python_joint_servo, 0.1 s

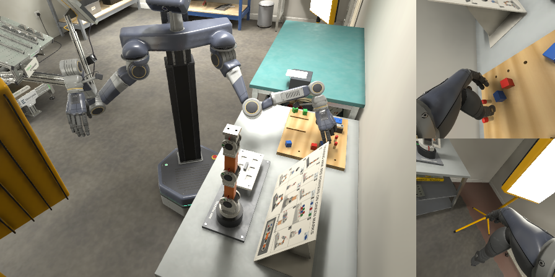R joints 84 60 -30 112 69 -115 -2, 348 -437 259, 0 0 -100, 100 0 0, 96, tips 15 -12 123, 21 106 124, 4 106 125, -13 107 122, -28 104 102. L joints 25 58 58 71 -11 -87 -95, 468 617 85, 6 34 -94, -98 20 1, 49, tips 15 -15 124, 23 -79 126, 6 -79 125, -10 -40 66, -21 -39 59. Torso joints 503. Base. Camera 1328 -74 972, -73 11 -67, 18 98 -3
right.servo_j([1.458, 1.045, -0.515, 1.948, 1.204, -2.012, -0.038])
right.gripper.move(0.096)
right.move_thumb(0.015, -0.012, 0.123)
right.move_index(0.021, 0.106, 0.124)
right.move_middle(0.004, 0.106, 0.125)
right.move_ring(-0.013, 0.107, 0.122)
right.move_little(-0.028, 0.104, 0.102)
left.servo_j([0.431, 1.015, 1.009, 1.244, -0.185, -1.525, -1.662])
left.gripper.move(0.049)
left.move_thumb(0.015, -0.015, 0.124)
left.move_index(0.023, -0.079, 0.126)
left.move_middle(0.006, -0.079, 0.125)
left.move_ring(-0.010, -0.040, 0.066)
left.move_little(-0.021, -0.039, 0.059)
torso.move(0.503)
base.move(0.000, 0.000, 0.000)

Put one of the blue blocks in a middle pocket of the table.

left.servo_j([0.435, 1.014, 1.007, 1.235, -0.186, -1.526, -1.664])
left.move_thumb(0.015, -0.014, 0.124)
left.move_ring(-0.010, -0.041, 0.066)
left.move_little(-0.021, -0.040, 0.059)
